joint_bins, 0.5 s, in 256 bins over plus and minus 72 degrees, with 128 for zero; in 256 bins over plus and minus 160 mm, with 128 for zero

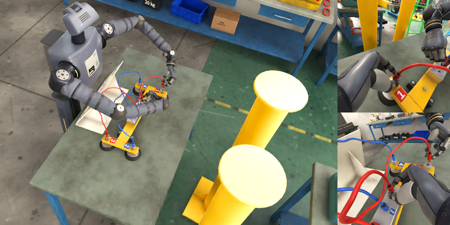R joints 68 -1 -93 51 133 -80 -41, 392 113 966, -73 -11 -67, -15 99 0, 3, tips 13 34 124, 16 59 125, 7 45 63, -10 43 56, -22 42 51. L joints 44 70 -71 83 146 -49 -36, 470 305 955, -30 -67 -67, -91 41 0, 4, tips 13 -33 124, 16 -59 125, 7 -45 62, -10 -43 56, -22 -41 51. Torso joints 801. Base. Camera 862 -1107 2478, -14 61 -78, 93 35 11

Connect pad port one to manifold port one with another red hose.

127 129 128 130 128 129 129 0 128 128 128 128 128 128 128 128 128 128 128 128 128 128 128 127 128 128 128 128 129 128 0 128 128 128 128 128 128 128 128 128 128 128 128 128 128 128 128 128 128 128
